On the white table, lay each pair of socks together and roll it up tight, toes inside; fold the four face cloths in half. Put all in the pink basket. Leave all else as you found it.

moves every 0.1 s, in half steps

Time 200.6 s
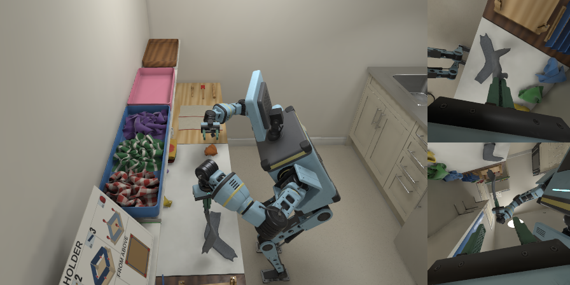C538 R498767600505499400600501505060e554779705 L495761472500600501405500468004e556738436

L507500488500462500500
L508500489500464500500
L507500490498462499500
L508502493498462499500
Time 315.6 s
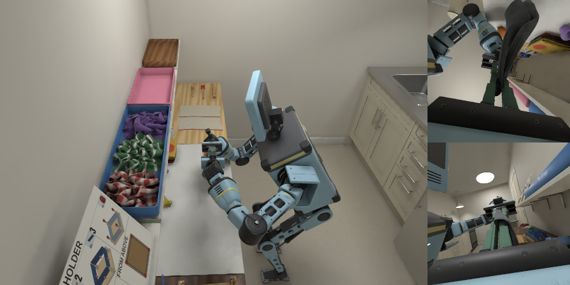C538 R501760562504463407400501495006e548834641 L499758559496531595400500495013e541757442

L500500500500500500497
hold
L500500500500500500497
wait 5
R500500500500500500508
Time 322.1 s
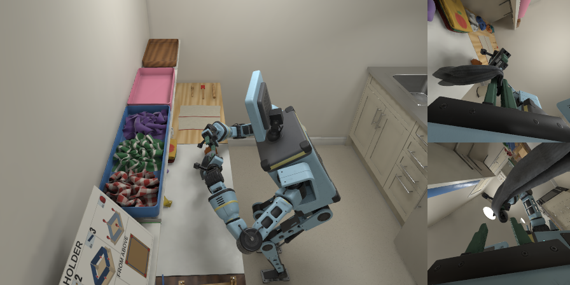C538 R498766579504479402556582485054e545813681 L499762559495521598555419520010e540782446

R498500499504492463500 L500500500499508536500
R498500499502492462500 L498500499499508536500
R498500499501492464500 L500500500498508538500
R500500500501494464504 L500500500498508538500
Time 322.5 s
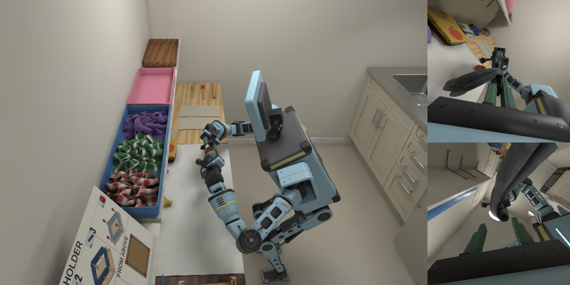C538 R497766579504480402577563491058e544809683 L499762559495521598576438517010e539785447

R500500500502494462500 L500500500499508536500
R499500497504492463500 L500500500499508536500e498504504
R499500497504492463500 L500500500498508538500
R498500499501494464504 L500500500498508538500
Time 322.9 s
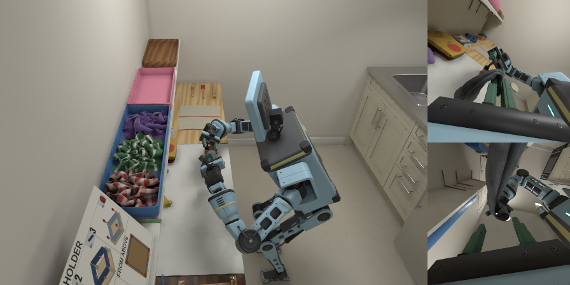C538 R497766578504482402592539497062e543806686 L499762559495521598591461513010e539786448

R500500500501494464500 L502500501501508537500
R499500497504492463500e497494501 L499500502501508537500
R499500497504492463500 L500500500499508536500
R499500497503494465503 L500500500499506536500
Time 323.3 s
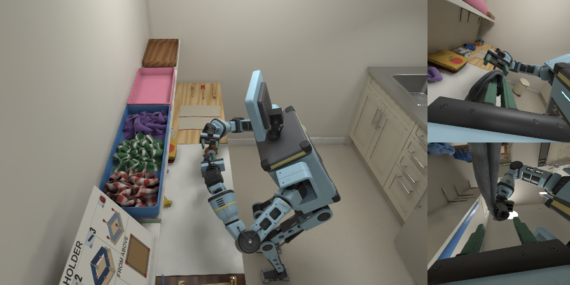C538 R497766578504483402599513502065e543804686 L499762559495521598599488507009e539789450

R500500500502496471500 L500500500498506529500
R500500500501496480500 L500500500499504520500
R500500500500498491500
L500500500501500503500
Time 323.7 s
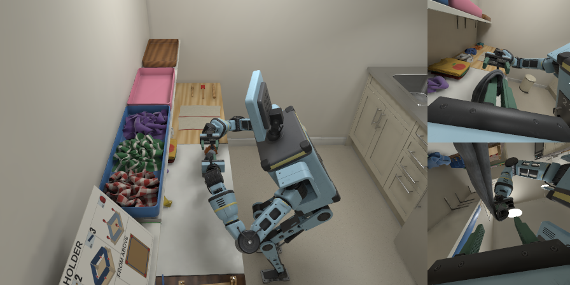C538 R497766578505483402600500505065e542802688 L499762559495521598600500505009e539790450

hold
hold
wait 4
R499500493498500499500
R500500484496500500503
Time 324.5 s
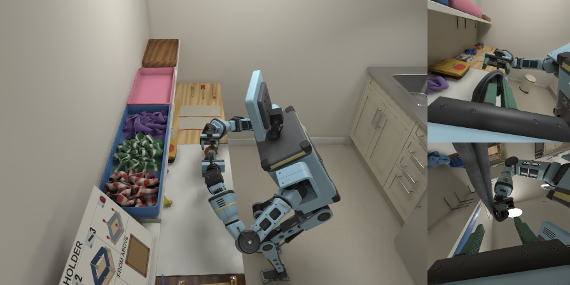C538 R497766577504482402600500504065e542802687 L499762559495521598600500505009e539790450

R499500477496500500500
R499500472496500500505
R501496469494500499500
R499496468494500499497
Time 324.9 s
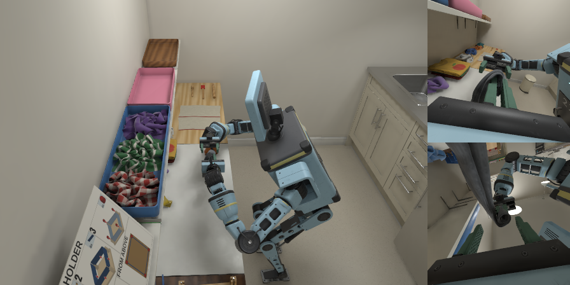C538 R497766571505478403600500505070e540805683 L499762559495521598600500505009e539790450

R501496469
R501496469500500500497
R503496472
R505496478500500500497
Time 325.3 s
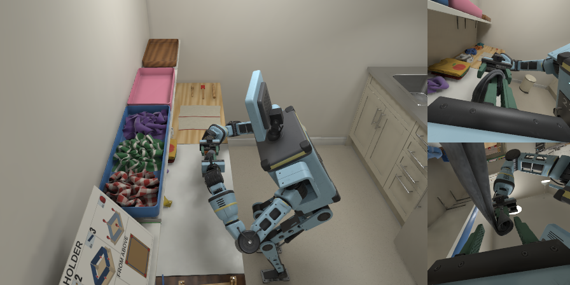C538 R498765564505477403600500505061e536806678 L499762559495521598600500505009e539790450

R507496483
R508496489500500500497
R508498493
R506500497500500500497
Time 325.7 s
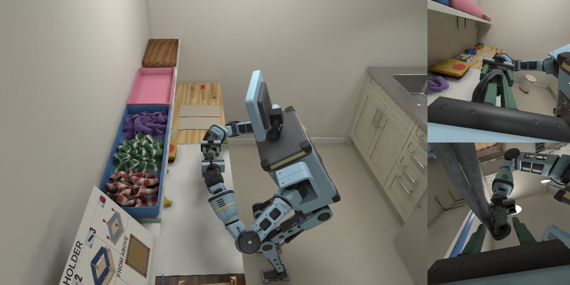C538 R499764562505477403600500505055e535805677 L499762559495521598600500505009e539790450

hold
R502502501500500500497
hold
R500500500500500500497
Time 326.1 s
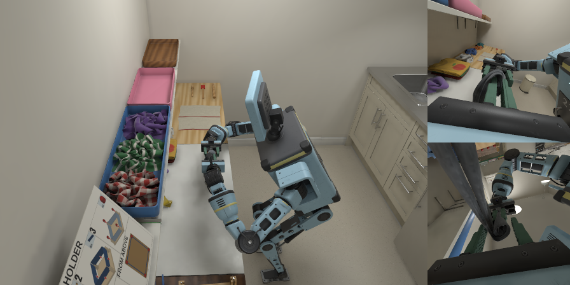C538 R500764562505477403600500505049e535805677 L499762559495521598600500505009e539790450

hold
R500498500500500500497
hold
R500500500500500500497
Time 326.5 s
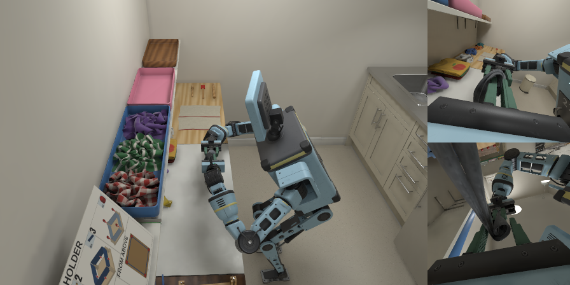C538 R500764562505477403600500505043e535805677 L499762559495521598600500505009e539790450

hold
R500500500500500500497
R500500500
R500500500500500500497
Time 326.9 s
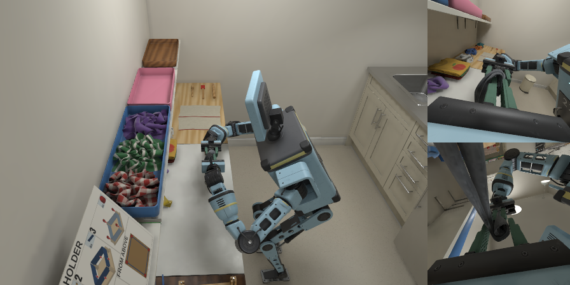C538 R500764562505477403600500505038e535805677 L499762559495521598600500505009e539790450

hold
R500500500500500500497
hold
R500500500500500500497
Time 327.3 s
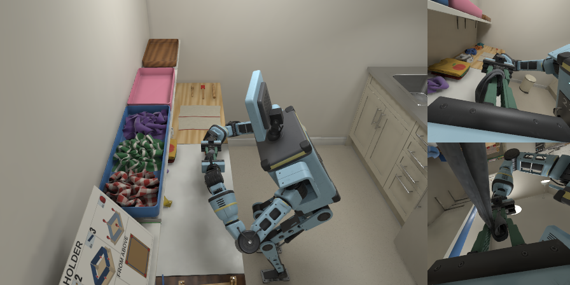C538 R500764562505477403600500505032e535805677 L499762559495521598600500505009e539790450

hold
R500500500500500500497
hold
R500500500500500500497
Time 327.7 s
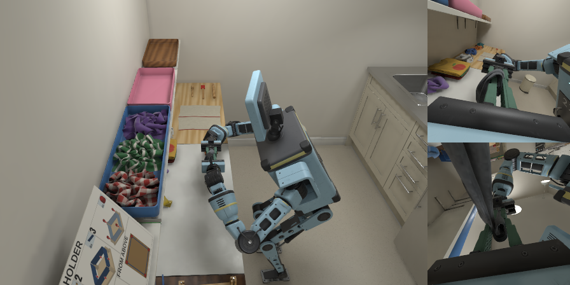C538 R500764562505477403600500505026e535805677 L499762559495521598600500505009e539790450

hold
R500500500500500500497
hold
R500500500500500500497
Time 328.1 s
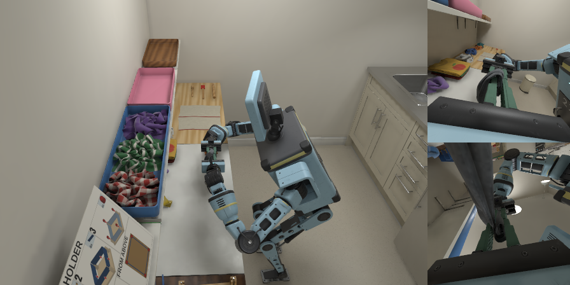C538 R500764562505477403600500505020e535805677 L499762559495521598600500505009e539790450

hold
R500500500500500500497
hold
R500500500500500500497
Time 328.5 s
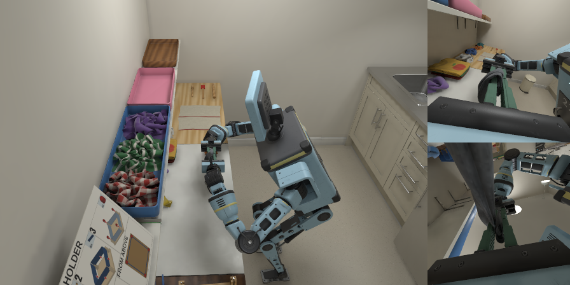C538 R500764562505477403600500505016e535805677 L499762559495521598600500505009e539790450

hold
R500500500500500500497
hold
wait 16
L500500500500500500505
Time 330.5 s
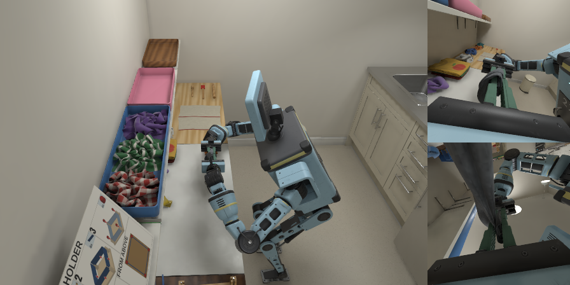C538 R500764562505477403600500505015e535805677 L499762559495521598600500505009e539790450

hold
hold
L502498496
L500498491
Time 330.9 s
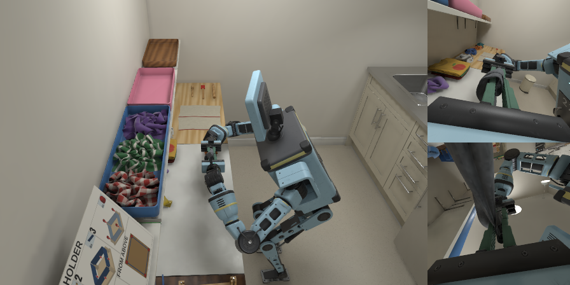C538 R500764562505477403600500505015e535805677 L499762559495521598600500505015e539790450

L500496484
L502496476
L501494473
L501494473
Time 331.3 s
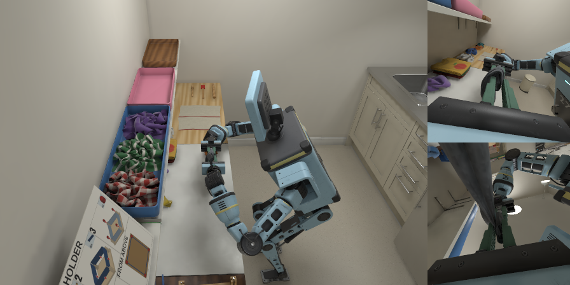C538 R500764562505477403600500505015e535805677 L500760554495521598600500505014e541790448

L501496473
L501494473e514492483
L501494473
L501494473
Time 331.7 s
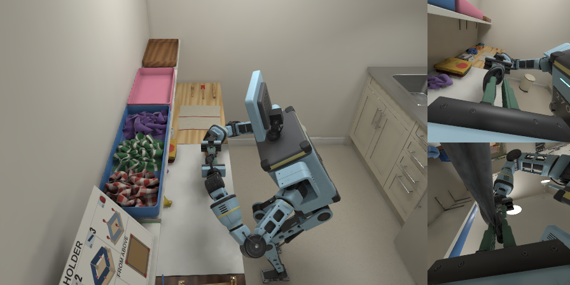C538 R500764562505477403600500505015e535805677 L500759549495521598600500505014e544789444

L501494478
L500496484
L500500491
hold
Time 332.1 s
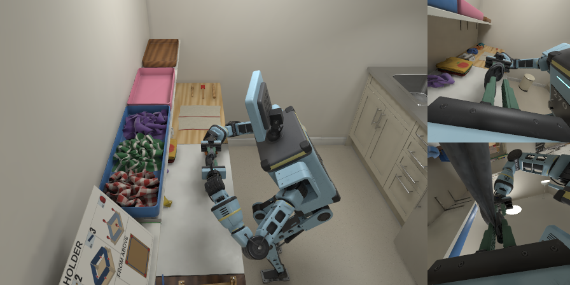C538 R500764562505477403600500505015e535805677 L500759545495521598600500505014e546789443

hold
hold
R500500500501502507500 L500500500500498491500
R500500500502502517500 L499500497501498482503
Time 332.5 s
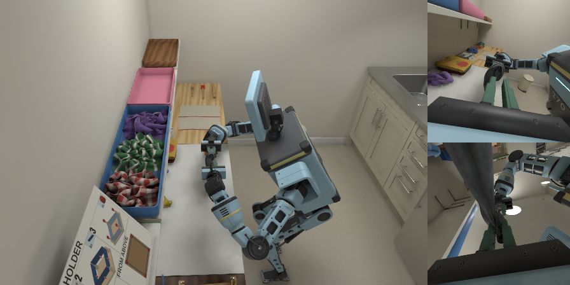C538 R500764562505478403600504504015e535805677 L500759545495521598600496506014e547789442

R502500501504504527500 L499502497503496474500
R500500500504504534500 L499504497504494468504
R501500498503504536500 L502504496503494465500
R501500498504506534500 L500502496503494465500
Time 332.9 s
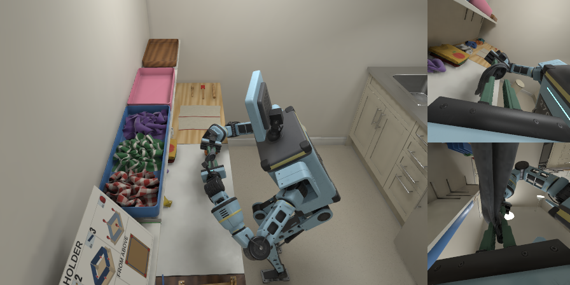C538 R500764562507482402596528501015e534806676 L500759544496519598596472509019e548788441

R500500500504506534500 L500502496503494465500e508490489
R499498502503504536500 L500502496504494463504
R500500500503504536500 L500504496503494465500
R500500500505506537500 L500504496503494465500
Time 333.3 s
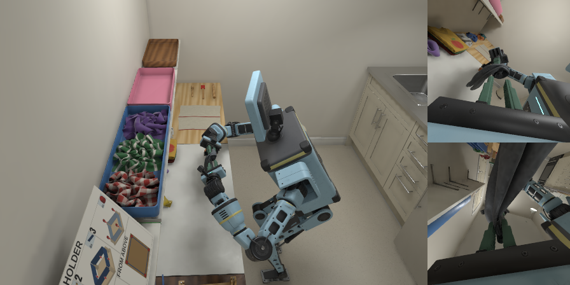C538 R500764562507486401585553499014e533806676 L500760543496518598584447513023e549787440

R500500500506506535500 L501502498503494465500
R500500500504506534500 L501502498505494464504
R500500500503504536500 L500502496505494464500
R500500500503504536500 L500504496503494465500
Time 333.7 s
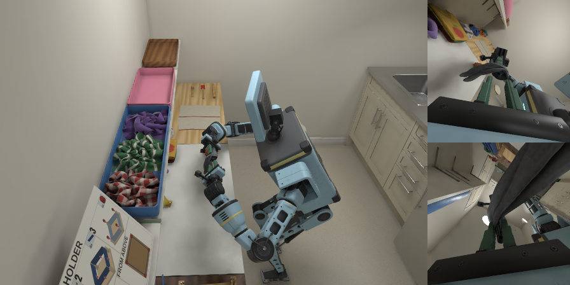C538 R500764562507491401567574498014e533805675 L500760542496515599566426514027e551786438

R500500500503506536500 L500504496503494465500e510486490
R500500500505506537500 L499502497503494465505
R500498500505502537500 L499502497504494463500
R500500500504500534500 L499504497505496464500
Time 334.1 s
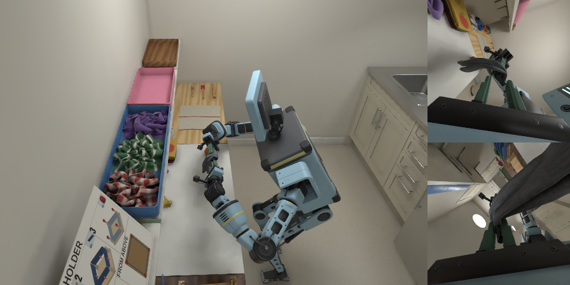C538 R500764562506495400545589499014e532805675 L500761542496513599544411514032e552784437

R500500500504500534500 L500504496505498464500
R500500500503500536500 L500504496505498464505
R500500500503498536500 L499504497505496464500
R500500500503498536500 L499504497505498466503
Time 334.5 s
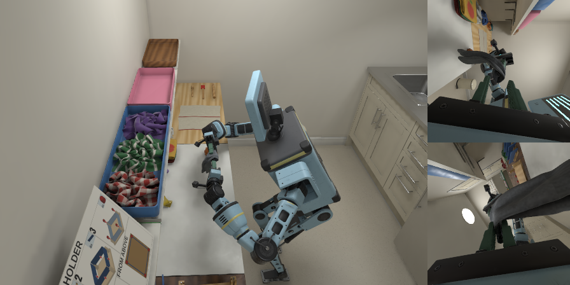C538 R500764562507499400523597501014e532805673 L500762541497510599521403510037e554784436

R502500501503500536500 L499502497505498464500
R503500499503500536500e496494500 L499502497505498464500
R501500498503498536500 L499502497505498464500
R500500500503498536500 L497502496505496464505
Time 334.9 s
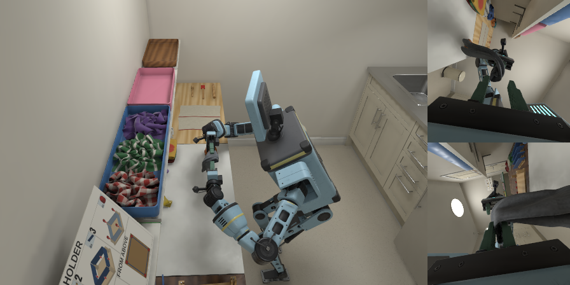C538 R500764562507504400492600503014e530805673 L500762540497506600491401506045e555784435

R500500500503500536500 L499504497505496464500e508510498
R500500500503500536500 L501504498506498467500
R500500500503500536500 L499502497507498465500e504520505
R499500502503498536500 L497502496505498464505e504520505
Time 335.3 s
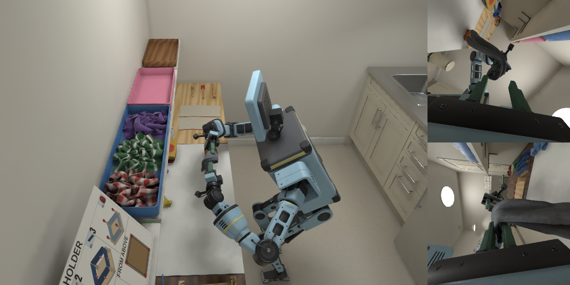C538 R500764562506507400465594505014e530804672 L500763540496502600465406500050e556786435

R500500500503498536500 L499504497505498464500
R498500499503498536500 L498502499505498464503e504510500
R500500500502498535500 L498502499503500465500e504514502
R500500500501498537500 L498504499503500465500
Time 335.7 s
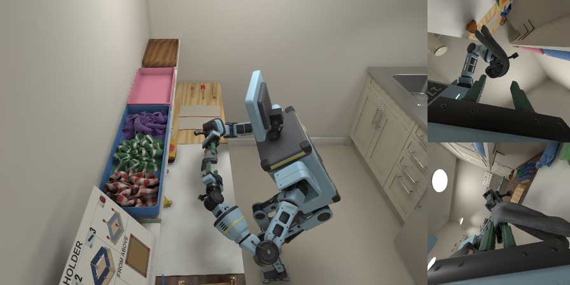C538 R500764562505510401441581506014e529804671 L499763539496500600441419497053e557789436

R500500500499496536500 L498504499503500465500e501506503
R500500500499496536500 L500504500504502463505
R500500500499496536500 L500502500504502463500e499514506
R500500500499496536500 L500502500503500465503
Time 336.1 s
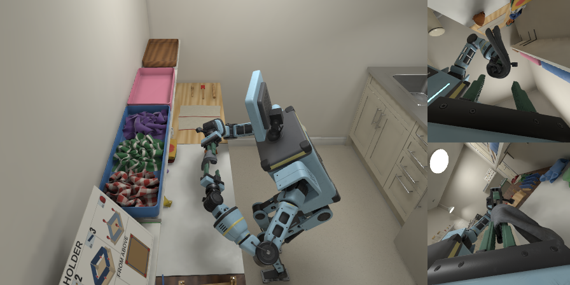C538 R500764562505511401421562502014e529806670 L499764539496498600421438496061e557791437

R498500499499498536500 L499502502503500465500e501508503
R500500500499498536500 L497502501503502465500
R502500501499496536500 L498504499504502463500e501506503
R500500500499496536500 L498504499504500463505e504510502
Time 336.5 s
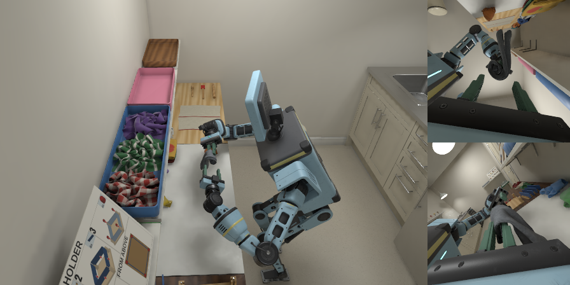C538 R500764562505511401408538500014e529807668 L499765539496496600408462495066e557792437

R500500500499496536500 L500502500503500465500e502512505
R500500500499496536500 L500502500503502465500
R500500500499496536500 L498502499503502465500e498504504
R500500500497496535500 L497504501503500465504
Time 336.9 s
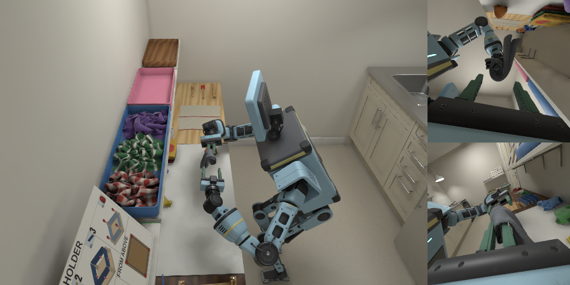C538 R500764562505511401401516497014e529808667 L499765539496495600401484495066e557794438

R500500500499496527497 L497502501502500471500e502504501
R500500500499498518496 L500502500501500480500
R500500500500500509508
R500500500500500504508
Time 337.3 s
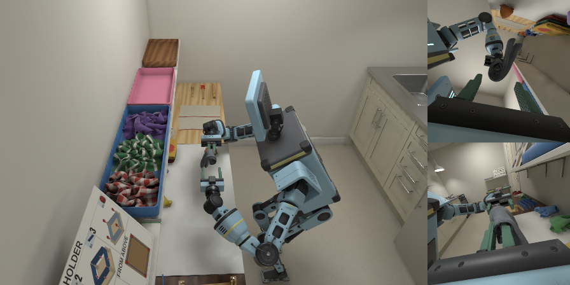C538 R500764562505511401400500495013e530809666 L498766539495494600400500495070e557794438

L500500500500500500500
hold
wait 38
L499498506
L499498515500500500505
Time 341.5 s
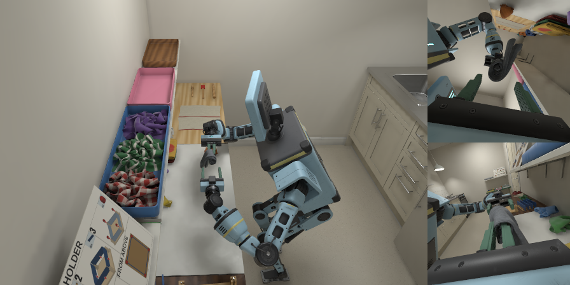C538 R500764562505511401400500495013e530809666 L498766540495494600400500495070e557794438

L497498526
L497500530502500501503
L498498533
L498498533
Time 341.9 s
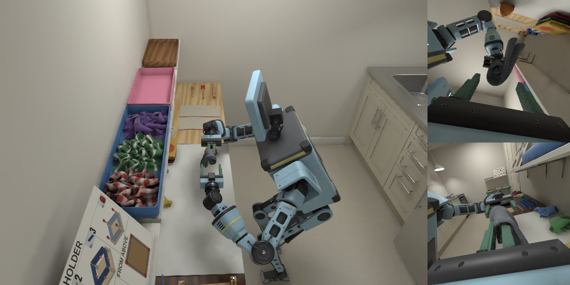C538 R500764562505511401400500495013e530809666 L498765546495494600400499495078e553795441

L497498530
L497498530501500498497
L499498531501500498496
L499498531
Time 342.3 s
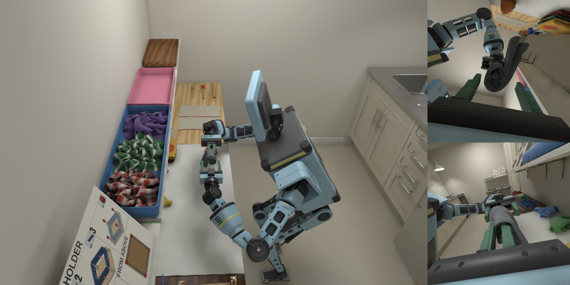C538 R500764562505511401400500495013e530809666 L497765553495493600400500495074e549796444

L500496530500500500497
L502498526
L504498518500500500497
L506498510
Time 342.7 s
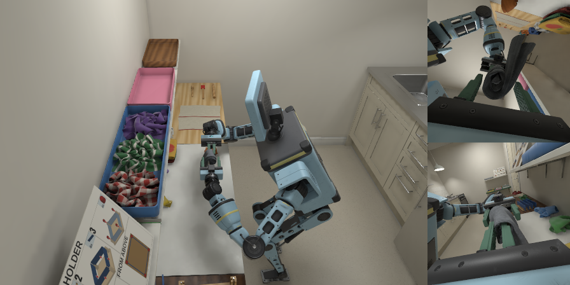C538 R500764562505511401400500495013e530809666 L497764558496493600400500496068e545795447

L506498506500500500497
L505500503
L503500499500500500497
hold
